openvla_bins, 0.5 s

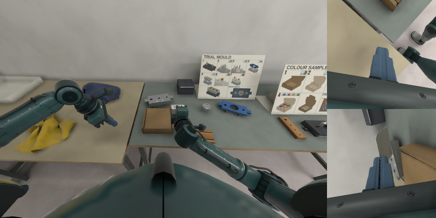R 78 1 557, 1 -44 90, 1 90 44, 0. L -222 65 490, 30 55 78, 46 63 -63, 0. Base. Head 0 46. Camera 537, 0 -70 -72

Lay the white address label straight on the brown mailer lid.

48 141 115 128 128 128 10 129 128 128 130 134 134 0 128 128 128 128 128
